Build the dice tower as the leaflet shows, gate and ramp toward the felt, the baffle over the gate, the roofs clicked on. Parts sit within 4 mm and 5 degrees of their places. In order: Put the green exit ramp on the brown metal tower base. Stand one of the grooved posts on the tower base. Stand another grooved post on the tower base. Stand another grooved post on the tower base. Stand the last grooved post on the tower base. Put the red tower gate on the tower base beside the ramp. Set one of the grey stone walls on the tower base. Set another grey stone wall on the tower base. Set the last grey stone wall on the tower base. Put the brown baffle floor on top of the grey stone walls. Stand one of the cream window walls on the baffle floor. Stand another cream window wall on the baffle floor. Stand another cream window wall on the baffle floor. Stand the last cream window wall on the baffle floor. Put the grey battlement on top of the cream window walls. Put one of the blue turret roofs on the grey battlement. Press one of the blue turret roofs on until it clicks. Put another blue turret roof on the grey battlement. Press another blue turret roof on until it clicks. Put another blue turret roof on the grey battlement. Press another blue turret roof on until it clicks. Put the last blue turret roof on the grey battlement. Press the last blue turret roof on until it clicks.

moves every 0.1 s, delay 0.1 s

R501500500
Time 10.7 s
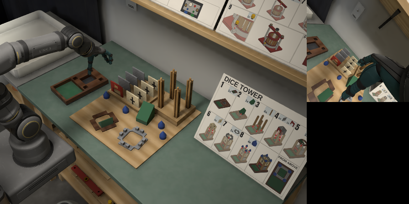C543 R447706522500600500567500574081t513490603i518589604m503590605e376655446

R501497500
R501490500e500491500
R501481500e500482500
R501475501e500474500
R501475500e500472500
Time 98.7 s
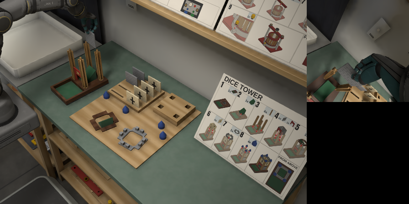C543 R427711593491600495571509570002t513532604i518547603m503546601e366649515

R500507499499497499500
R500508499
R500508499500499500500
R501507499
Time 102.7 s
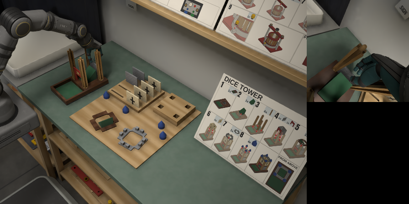C543 R428746593487598489568517571017t513524604i518554604m504553603e378658522

R535456508502499497500i501502501m501503502
R552461508504499496500i501502501m501502501
R566474501504499496500t500499501
R573489492505499495500
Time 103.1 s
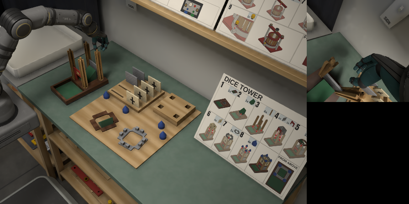C543 R442733596490599492568513572022t513522604i520557605m505556605e382660521

R572506479505499495500t500499500m500501500
R566519469505499494500
R556529461505499494500
R545535459504499495500
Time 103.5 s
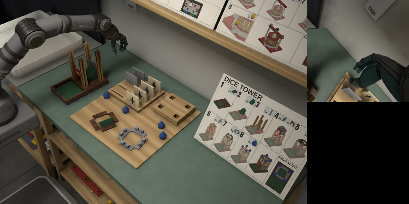C543 R464737588496600497568505573023t513521604i520557605m505557605e393669518

R533535463503500496500
R522532469502500497500
R512526480
R506521489
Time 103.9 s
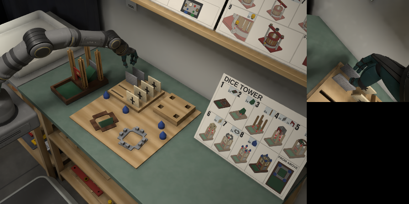C543 R473749577500600500568500574023t513521604i520557605m505557605e398674512

R502514496
hold
hold
hold
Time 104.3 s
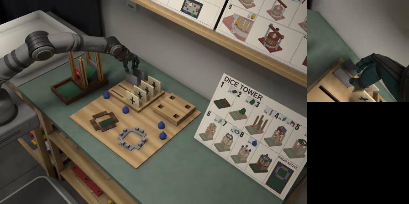C543 R473752576500600500568500574023t513521604i520557605m505557605e399675512

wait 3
R500509500t500504500i500496500m500495500
R500519500
R500525500t500504500
R500523500t500503499i500498499m500499499
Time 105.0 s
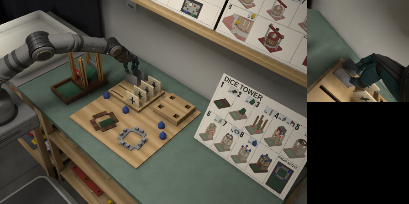C543 R473756576500600500568500574016t513525604i520553605m505553605e400677512

R500514500t500501500i500499500m500499500
Rt500501500i500499500m500499500
R500502500t500504499i500497499m500497499
Rt500500501i501500500m501500500
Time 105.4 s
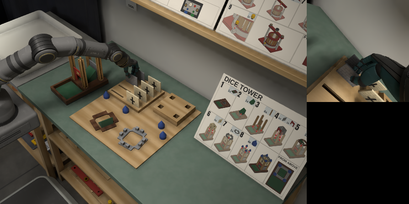C543 R473760576500600500568500574013t513526604i520552605m505552605e401679513

Ri500501501m500501501
Ri500502501m500502501
Rt500506499i498496499m499496498
hold
Rt501507499i498495499
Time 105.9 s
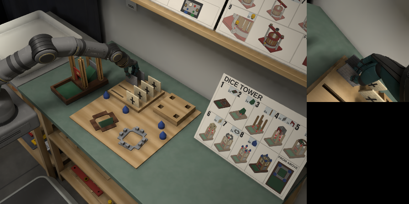C543 R473760576500600500568500574006t513530604i519549605m505549604e401679513

Rt501506499i499495499m499496498
Rt501506498i499495498m499496497
Rt501508498m499496498
Rm500496498
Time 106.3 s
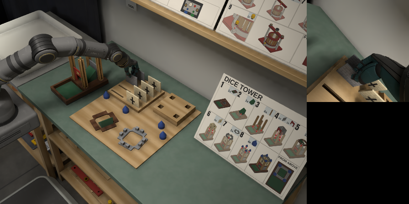C543 R473760576500600500568500574002t513532604i518547604m503547602e401679513

Ri500497499m500496498
Rt501508497
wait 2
R500494500
R500488500
R500479500
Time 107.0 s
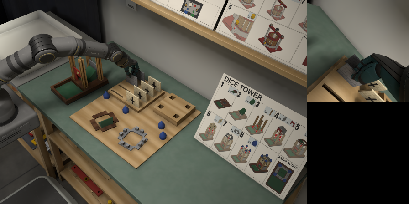C543 R473759576500600500568500574002t513533604i518547604m503547602e401678513

R500472500500501500500
R496460501500508500500
R489448503500516501500
R479438506500526501500e458456518
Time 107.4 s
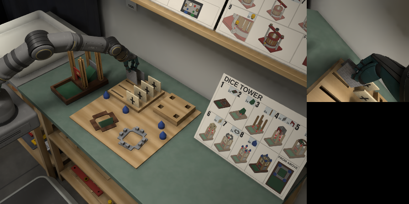C543 R471745577499600500574501567002t513533604i518548604m503546602e396672514

R470433508499534502500e448455524
R464435510499539502500e444460525
R460438511500541502500
R458444512500542501500
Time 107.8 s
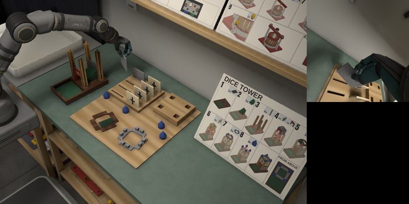C543 R462727580497600500593502537002t513533604i518548604m503546602e380658521

R456450512500542501500
R453455513500542502500
R449460514500542502500
R444466515500542502500
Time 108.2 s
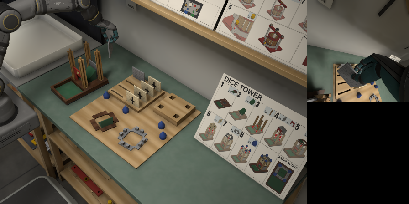C543 R445710584496600503599505486002t513533604i518548604m503546602e368654526

R439472516500541502500
R435481518500540501500
R432491519500538501500
R437502518500533501500
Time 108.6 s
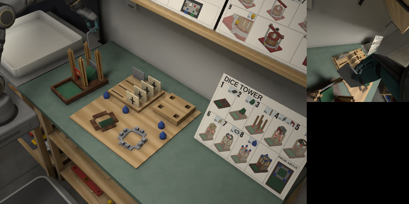C543 R424704590497600506584506445002t513533604i518548604m503546602e362655532

R446511515500526501500
R463516510500518501500
R478517505499511501500
R490513502
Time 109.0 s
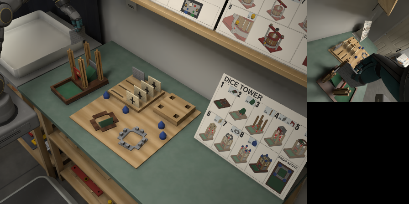C543 R412709594498600507571506430002t513533604i518548604m503546602e359657536

hold
R499503500500500501500
hold
hold
